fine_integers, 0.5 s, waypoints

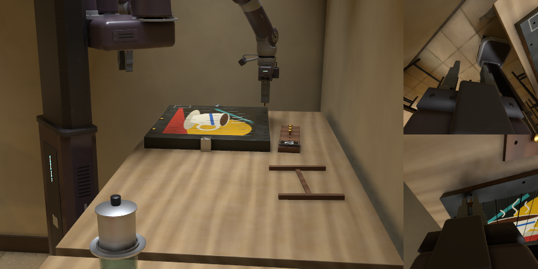R 566 -84 86, 0 0 -100, -70 -72 0, 13. L 230 362 174, 0 0 -100, 0 -100 0, 50. Base. Camera -650 -1472 456, 54 80 -26, 83 -56 0
56568,-8446,8601,29086,-11837,-9,1340,23027,36237,17418,31407,28,11,4953,0,0,0

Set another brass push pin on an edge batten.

56558,-8541,6889,29098,-11842,12,8,23042,36229,17416,31419,28,31,4953,-13,-9,0
